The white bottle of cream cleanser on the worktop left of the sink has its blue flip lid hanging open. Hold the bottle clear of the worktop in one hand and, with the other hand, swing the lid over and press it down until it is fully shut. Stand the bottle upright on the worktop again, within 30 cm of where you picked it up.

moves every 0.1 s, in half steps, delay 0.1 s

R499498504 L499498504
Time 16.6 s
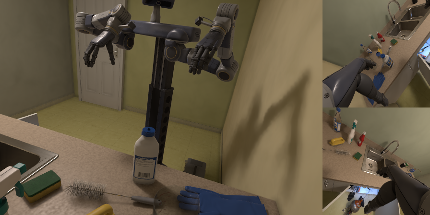C523 R437545459500600500439500421096t515488623i521606624m504606625r487607622l472604602e393508529 L538532429500600500561500579096t515512623i521394624m504394625r487393622l472396602e587539487

Rt507504501i500503499m500501500
Rt537527501i501509496m500509499r500504499
Rt558557487i503525486m500522495r499513495l497504497
Rt551582467i505530479m500539482r497528485l494509493
Rt511588453i505530475m500536479r495531480l490516486
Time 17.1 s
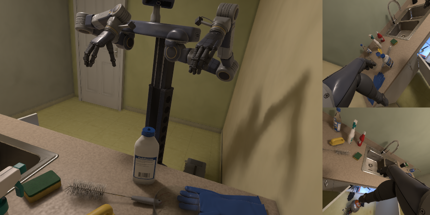C523 R437545459500600500439500421089t551511624i522615620m504616624r487611620l471605602e393508529 L538532429500600500561500579096t515512623i521394624m504394625r487393622l472396602e587539487

Rt486563463i503516485l491516485
Ri501505495m501508493r498509492l494508492
Rt490509495i499499501m501499500l497503497
Rt495494506i493475519m500477515r500490508l499499500
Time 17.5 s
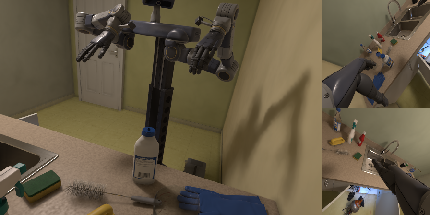C523 R437544459500600500439500421032t563599577i526640601m504652604r483642601l462619590e393508529 L538532429500600500561500579096t515512623i521394624m504394625r487393622l472396602e587539487

Rt492479512i491443526m499425517r503448520l502477512
Rt482465511i493421519m501400482r506409498l511437506
Rt470457501i497438506m502421455r507413459l515425477
Rt473465494m503465455r504451450l512447458
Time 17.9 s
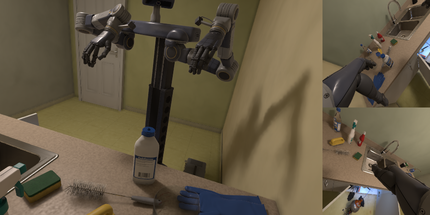C523 R437545459500600500439500421000t551583588i517585629m504578620r486589620l466591605e393508529 L538532429500600500561500579096t515512623i521394624m504394625r487393622l472396602e587539487

Rt481477493r502487467
Ri500496499m500499494
Rt495497497i500496499r500500495l501500495 Lt500499500i500501500m500501500r500501500
Rt498499499m500500499l500501496 L498506498499498504500t500491501i500509501m500509500r500509500l500507504
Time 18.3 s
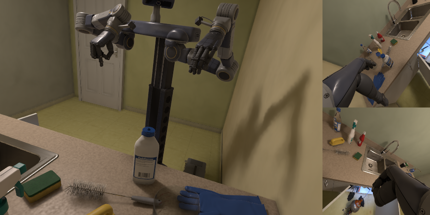C523 R437544459500600500439500421000t524546582i517551626m506544575r490539569l478538563e393508529 L538532429500600500561500579096t515512623i521394624m504394625r487393622l472396602e587539487

Rt499499499i500497499 L498518488503494510500t500489501i500513501m500512500r500512500l500509505
Rt499499499r500500499 L496532473506488517500t500492501i500507501m500512500r500512500l501509504
Rt499499498 L493544461507484523500t500494500i500505500m500505500r500505500l501504502
L492552455506482527500t500495501m500501500r500503500l500502501
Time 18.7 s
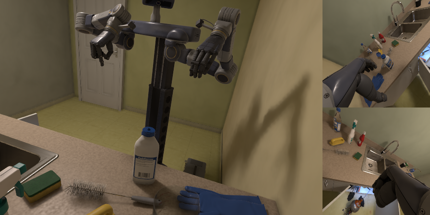C523 R437544459500600500439500421000t522545581i517548625m506544575r490540567l478539560e393508529 L538536425493600502557502582082t515502624i521406625m504405625r488405622l472404607e586544487

Rt499500499 L492554455506480529500t500485501i500508500m500502500
L492554456506480529500t500496500i500501500e481554505
L492554458506480527500t500489500i500505501m500504500e481550505
L492554458506480527500t500507499i500497500m500501500e477550505
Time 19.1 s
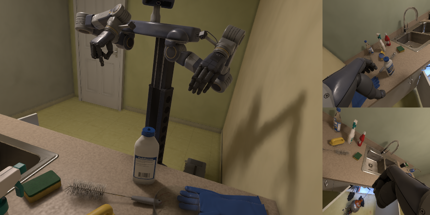C523 R437544458500600500439500421000t521544580i517548625m506544575r490540566l478539560e393508529 L535550413468595506542509590068t515492625i521410626m504408625r488407622l472406608e581558487

L490556458506482529500m500499500e473550502
L490556458508482529500e471548504
L488556458508480529500e469548504
L487556460506480527500e469544504
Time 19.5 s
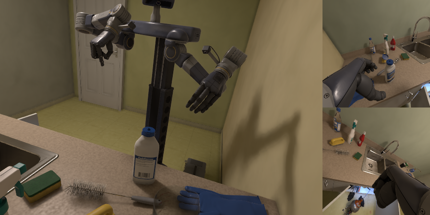C523 R437544459500600500439500421000t521544580i517548625m506544575r490540566l478539560e393507529 L532562403447585505526510596074t515498624i521408626m504408625r488407622l472406608e575569488

L487558462506480527500e469542504
L485558462506480529500
L483558463506480529500
L481558465506482527500
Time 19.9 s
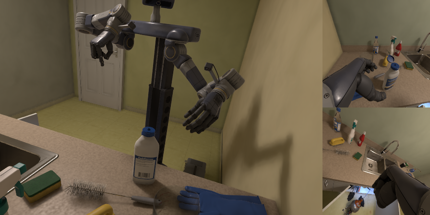C523 R437544459500600500439500421000t521544580i517548625m506544575r490540566l478539560e393508529 L528575394430571500509509599075t515498624i521408626m504408625r488407622l472406608e567578489

L478558467508482527500
L476556472506482527500
L475550478505482525500
L476540487505484521500
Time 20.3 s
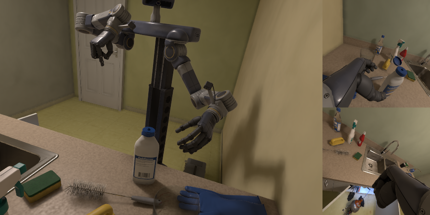C523 R437545458500600500439500421000t521544580i517548625m506544575r490540566l478539560e393508529 L523587386417555493495504600075t515498624i521408626m504408625r488407622l472406608e559586490

L478528495504490515500e483514510
L486516500501494508500
hold
hold
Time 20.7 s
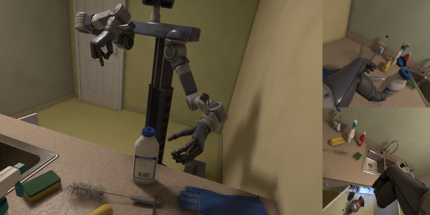C523 R437544459500600500439500421000t521544580i517548625m506544575r490540566l478539560e393507529 L519593384412547489488500599075t515498624i521408626m504408625r488407622l472406608e556588492

L499496504
hold
L495500503t500494500i500504500m500505500r500505500l500504502
L485506504500502502500
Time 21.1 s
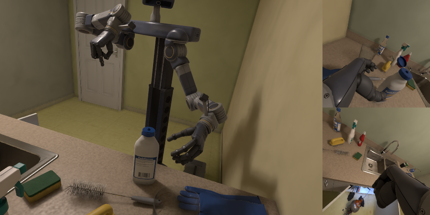C523 R437545459500600500439500421000t521544580i517548625m506544575r490540566l478539560e393507529 L518593384412547489487501599073t515497624i521409626m504409625r488408622l472407608e556588492

L471516504502506502500i500504500m500505500r500505500
L455524502501508504500t500495500i500504500m500505500r500505500l500506500
L443528502499510506500t500495500i500504500m500505500r500505500
L437530503499510506500i500504500m500505500r500505500l500505500
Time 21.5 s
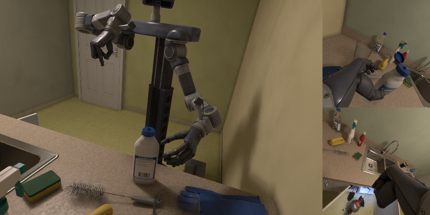C523 R437544459500600500439500421000t521544580i517548625m506544575r490540566l478539560e393507529 L511597384411545493492500600062t515491624i521414626m504415625r488415622l472414609e554589491

L441528502499510506500t500496500i500504500m500505500r500505500l500505500
L455520502499508504500t500496500i500504500m500505500r500505500l500506500
L471512504500504502500t500496500i500505500m500505500r500505500l500505500
L487504504500502502500t500496500i500505500m500505500r500505500l500506500
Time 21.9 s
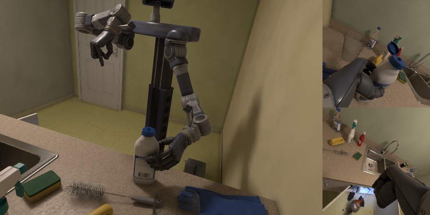C523 R437545458500600500439500421000t521544580i517548625m506544575r490540566l478539560e393507529 L500602384409541499499500600051t515486624i521419626m504421625r488421622l472420609e549590489

Lt500496500i500505500m500505500r500505500l500506500
L500496502t500501500i500505500m500502500r500505500l500506500
Li500506500m500500499r500501500l500506500
Li500506500m500499500r500499500l500506500
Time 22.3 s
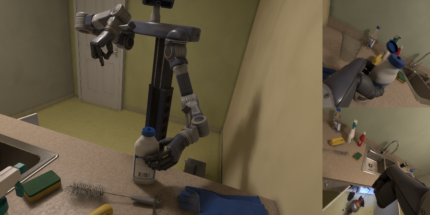C523 R437545459500600500439500421000t521544580i517548625m506544575r490540566l478539560e393507529 L499603384409541500500500600047t515486624i521425626m504424625r488426622l472428609e548590488

Lt501488499i500504499m500503499r500501500l501500500
Lt502472494i500511497m500508498r500503499
Lt504459487i500519495m500512497r500505499
Lt504459486i499521494r500506499l500499500
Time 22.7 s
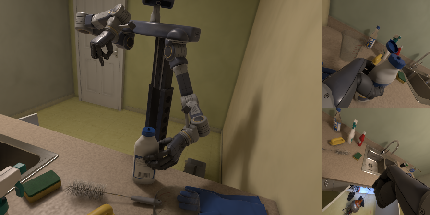C523 R437544459500600500439500421000t521544580i517548625m506544575r490540566l478539560e393507529 L498603384409541500500500600043t515483624i521426625m504425625r488426622l473429609e548590489

Lt504459486i499523494m500513497l500501500
hold
hold
L499496504
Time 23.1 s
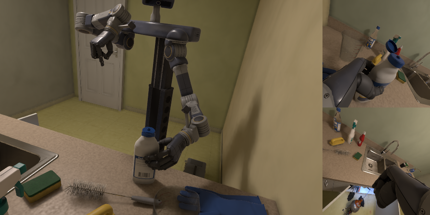C523 R437545459500600500439500421000t521544580i517548625m506544575r490540566l478539560e393507529 L499603384409541500500500600042t516482624i521426625m504426625r487426622l473429609e548590489

L499496506
hold
L501496504
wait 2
R503498492496498499500 L500488502
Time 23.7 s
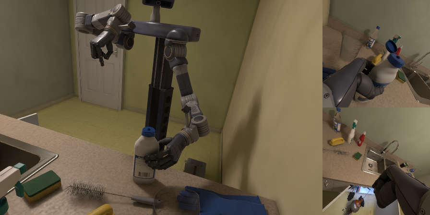C523 R437545459500600500439500421000t521544580i517548625m506544575r490540566l478539560e393507529 L498603384409541500500500600042t516482624i521426625m504426625r487426622l473429609e548591489

R510494473492494499500 L500476502
R519492448488490496500 L488460511494506501500e509494495
R528488429483486494500 L468446524485514504500e505496497
R531488419480482495500 L451446536479520505500
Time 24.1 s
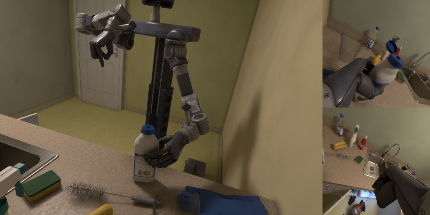C523 R439544451502600496442497418000t521544580i517548625m506544575r490540566l478539560e395509527 L498600385409541501501501600042t515482624i520426625m503425625r487426622l473429609e549590489

R530490417478482495500 L437458544477522505500
R530494415479482493500e534520474 L431474545477522503500
R532498414479482493500e538518475 L429482545479522505500
R534502412476484495500 L435486544479520505500
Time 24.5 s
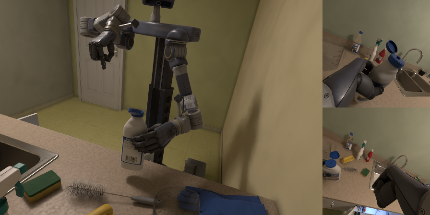C523 R447542429508598481455487412000t521544580i517548625m506544575r490540566l478539560e404513520 L483591394409539510519519596042t515483624i520426625m503426625r487426622l473429609e545593490

R536506414476484495500 L442488540481518503500
R538514416476482495500 L453490534485516504500
R537524420479482493500 L464492527488512502500
R536534430479484493500 L479494517492506501500
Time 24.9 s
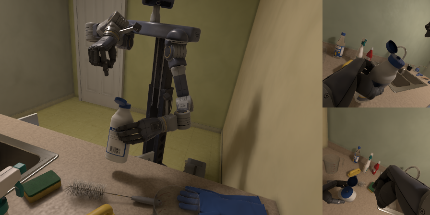C523 R455544411514594469464476410000t521544580i517548625m506544575r490540566l478539560e412518516 L472590401409538516529531591042t515483624i520426625m503426625r487426622l473429609e542594491

R532542442480486495500
R526542461482488496500e532530490 L501492506500500502500t503459486m501513496r501506499
R519538480486490496500e517528492
R511524493e510522497
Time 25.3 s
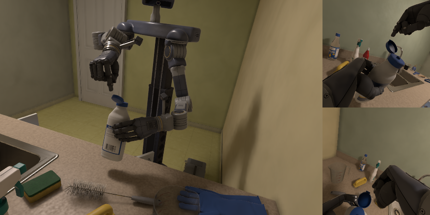C523 R462552397522589459473465410000t521544580i517548625m506544575r490540566l478539560e421526512 L469590403409539518532534589042t515483624i520426625m503426625r487426622l473429609e541595491

R504510503496498499500
L499494504
hold
hold
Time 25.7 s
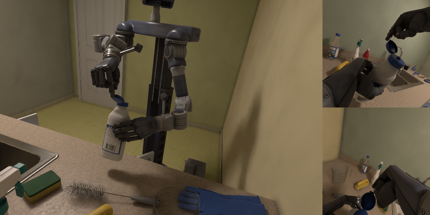C523 R463556395524587457476462411000t521544580i517548625m506544575r490540566l478539560e422529512 L469590403409538518531534589042t514483624i520426625m503426625r487426622l473429609e540595491

hold
hold
R501496510
R500494512 L501494506
hold
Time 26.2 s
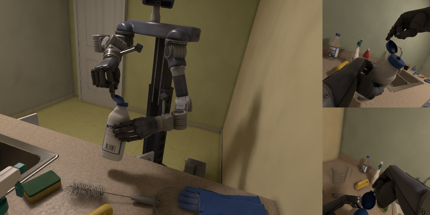C523 R464556396524587457476462411000t521544580i517548625m506544575r490540566l478539560e421529512 L469590403409538518531534589042t514483624i520426625m503426625r487426622l473429609e540595491

hold
hold
R500514512503498496500
R500526516507498493500
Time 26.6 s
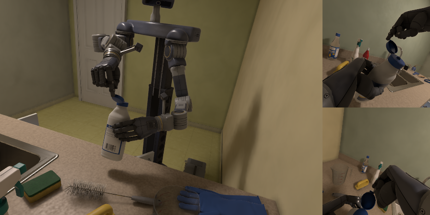C523 R464556396524587457475463411000t521544580i517548625m506544575r490540566l478539560e421528512 L469590403409538518531534589042t514483624i520426625m503426625r487426622l473429609e540595492

R502512518506500499500 L499494504504500499500
R505490521501500506500 L499494504512500498500
R507482521498500512500 L502494502515500496500e514490486
R507484519498500512500 L502492502515500496500t506459486
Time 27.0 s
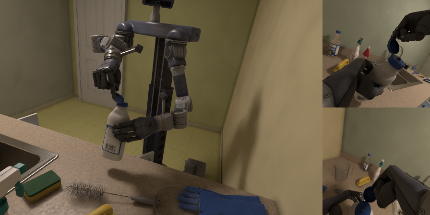C523 R464558399524588460476465409000t521544580i517548625m506544575r490540566l478539560e419529513 L469590403410538520532528591042t513483624i520426625m503426625r487426622l473429609e541594491

R507486519498500512500 L502492502515500496500
R507488519498502512500 L499494504515500496500
R507492519498502512500 L499494504515500496500
R507498521500500514500 L499494504515500496500
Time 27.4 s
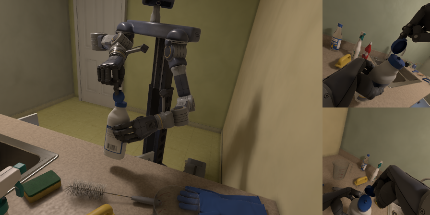C523 R466555402515590459479462410000t521544580i517548625m506544575r490540566l478539560e418527513 L469590403411539525533516593042t514483624i520426625m503426625r487426622l473429609e543593489

R507504521500500514500e504488501 L501494504515500496500
R509508519498500512500 L501494504515500496500
R510514517498500512500 L500494502515500496500
R508520517500500512500 L500494502513500496500
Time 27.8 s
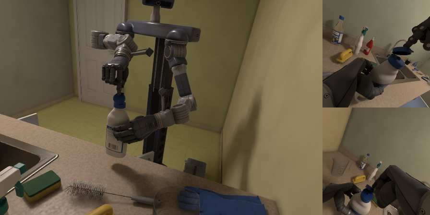C523 R467558406505591458483459410000t521544580i517548625m506544575r490540566l478539560e419525513 L469590403413538530533502594042t514483624i520426625m503426625r487426622l473429609e545590486

R506518517501500508500
R504516517 L501494504502500498500
R500516512 L501488504
R501516508 L499482504
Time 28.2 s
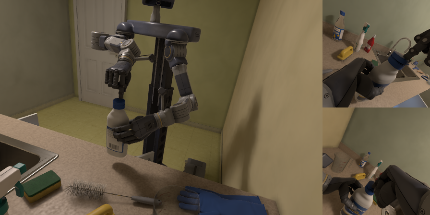C523 R468561408501591458485459410000t521544580i517548625m506544575r490540566l478539560e419526513 L469590403413539531533498594042t513483624i520426625m503426625r487426622l473429609e546590485

R501520506 L499478504
R499526506 L501476504
R497528506 L501474504t507459486m501513496r501507498l500502500
R497528506 L501472504
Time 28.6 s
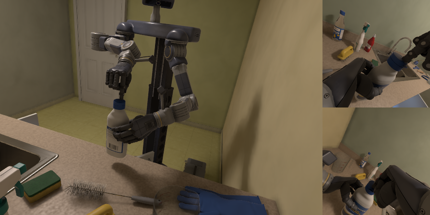C523 R469562408502590457485458411000t521544580i517548624m506544575r490540566l478539560e418527513 L469590403414540531533497594042t510482624i519426626m503425626r487425622l472429609e546589484

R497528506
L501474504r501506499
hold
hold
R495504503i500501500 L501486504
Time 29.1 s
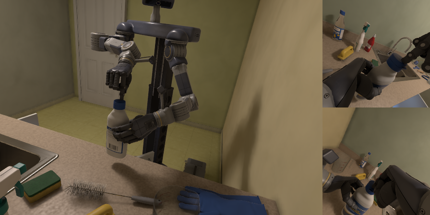C523 R469562408502590457485458411000t521544580i517548624m506544575r490540566l478539560e418527513 L469590403414540531533497594042t508482624i519426626m502424626r486424622l471428609e546589484

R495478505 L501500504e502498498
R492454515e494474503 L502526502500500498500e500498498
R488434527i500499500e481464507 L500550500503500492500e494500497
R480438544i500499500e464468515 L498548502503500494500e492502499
